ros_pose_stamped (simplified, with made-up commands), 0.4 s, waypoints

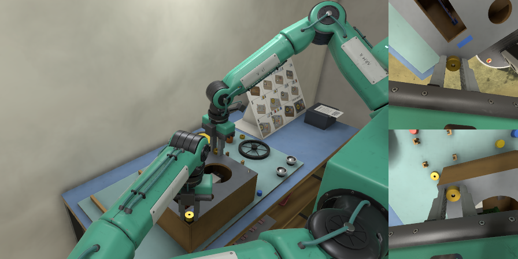R 551 -6 143, 0 0 -100, -100 6 0, 23. L 403 262 144, 0 0 -100, -74 -67 0, 23. Base. Camera 15 618 716, 62 -59 -51, -69 -72 0
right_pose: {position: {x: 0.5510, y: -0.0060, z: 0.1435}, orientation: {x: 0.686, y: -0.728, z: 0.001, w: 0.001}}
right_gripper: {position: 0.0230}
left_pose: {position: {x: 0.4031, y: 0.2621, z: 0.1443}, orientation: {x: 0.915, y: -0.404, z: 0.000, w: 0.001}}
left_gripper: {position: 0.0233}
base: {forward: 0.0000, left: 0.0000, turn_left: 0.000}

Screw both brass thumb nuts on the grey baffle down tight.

right_pose: {position: {x: 0.5510, y: -0.0054, z: 0.1439}, orientation: {x: 0.688, y: -0.726, z: 0.001, w: -0.001}}
right_gripper: {position: 0.0380}
left_pose: {position: {x: 0.4031, y: 0.2625, z: 0.1446}, orientation: {x: 0.916, y: -0.402, z: 0.000, w: 0.001}}
left_gripper: {position: 0.0383}
base: {forward: 0.0000, left: 0.0001, turn_left: 0.000}
